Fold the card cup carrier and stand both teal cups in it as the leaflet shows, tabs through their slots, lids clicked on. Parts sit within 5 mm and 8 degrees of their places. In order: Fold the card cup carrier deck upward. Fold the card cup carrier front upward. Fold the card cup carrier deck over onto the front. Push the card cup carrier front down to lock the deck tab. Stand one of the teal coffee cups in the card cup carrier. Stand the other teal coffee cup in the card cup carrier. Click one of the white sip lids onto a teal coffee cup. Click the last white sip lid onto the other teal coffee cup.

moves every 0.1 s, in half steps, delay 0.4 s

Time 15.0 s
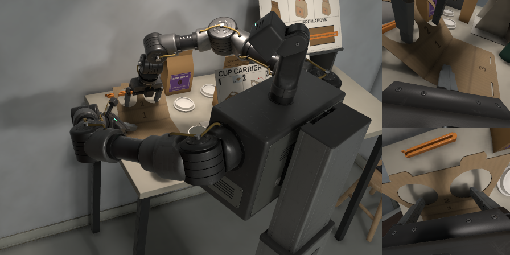C537 R491789651488596524590500543110e555700635 L487799625566547558565501424000e460739528

R511492473547498521500
R508496480538498517500
R501500494515498505500
R492504512493498495500
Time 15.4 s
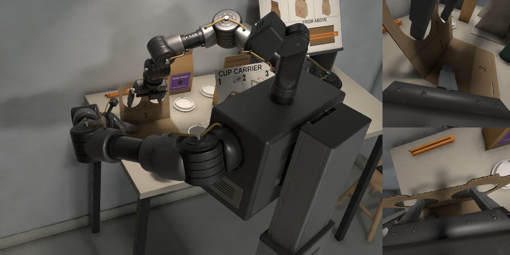C537 R493785645479588542590501543110e556695636 L487799625566547558565501424000e460739528

R482510532477498488500
R476514545471500485500
R480510541470500484500
R484498524471498485460
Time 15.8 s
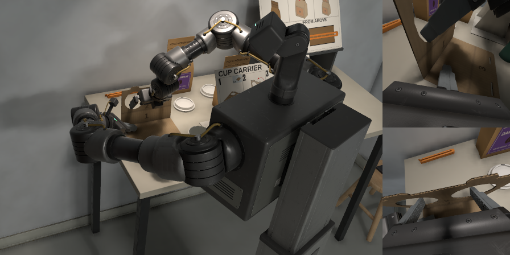C537 R494784643474580554590500543110e554695634 L487799625566547558565502424000e459739528

R501492475475492487460
R518492429479484488460
R529502388479476486460
R531512369476474482460e492490489
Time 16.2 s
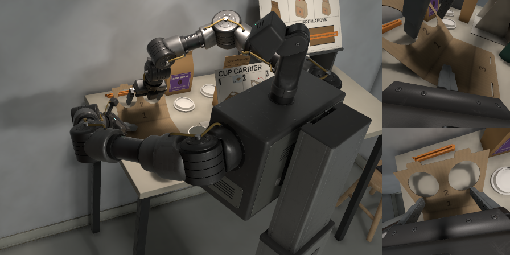C537 R491785650483592536590500544108e556696636 L487799625566547558565501424000e459739528

R529522360474472481460
R528526356474472481470
R531534357472472481500
R530538364472472481500
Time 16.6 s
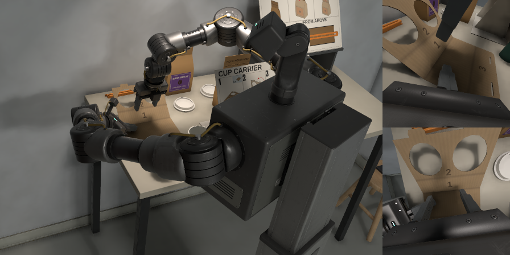C537 R497784626489598517581499558043e556693636 L487799625566547558565501424000e459739528

R525538389476478484500
R518536415483482487500
R511528453490490492500
R504518481493494495500
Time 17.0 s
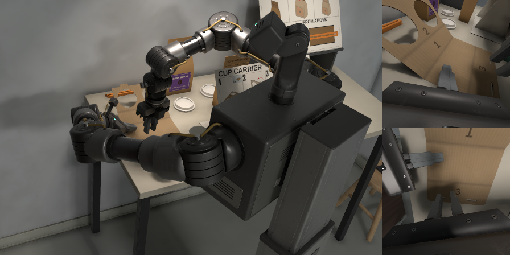C537 R502789601498600500570502572020e551698631 L487799625566547558565501424000e459739528

R501510496
hold
R498502502500500500500
hold
